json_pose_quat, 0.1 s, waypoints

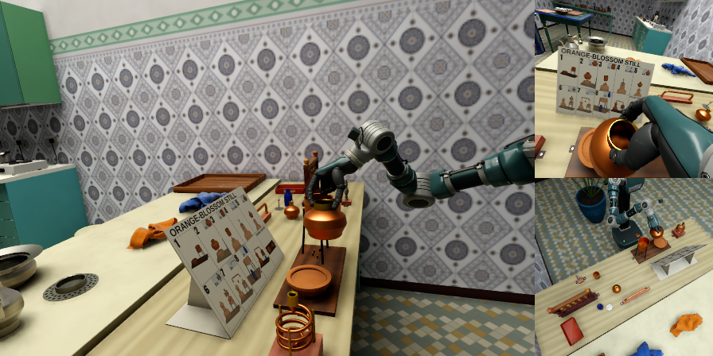R 593 -29 246, 13 40 -91, 96 -27 2, 47, tips 15 13 124, 23 74 126, 6 77 125, -10 42 56, -22 42 51. Base. Camera 434 748 502, 37 -90 -22, -93 -36 -7
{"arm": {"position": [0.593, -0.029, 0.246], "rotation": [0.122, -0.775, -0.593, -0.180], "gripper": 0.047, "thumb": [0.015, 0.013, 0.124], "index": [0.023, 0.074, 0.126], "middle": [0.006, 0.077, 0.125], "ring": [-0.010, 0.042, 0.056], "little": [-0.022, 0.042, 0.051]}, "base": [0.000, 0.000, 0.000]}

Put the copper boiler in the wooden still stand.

{"arm": {"position": [0.626, 0.017, 0.179], "rotation": [0.112, -0.777, -0.595, -0.171], "gripper": 0.032, "thumb": [0.019, 0.043, 0.118], "index": [0.021, 0.053, 0.120], "middle": [0.006, 0.069, 0.123]}}
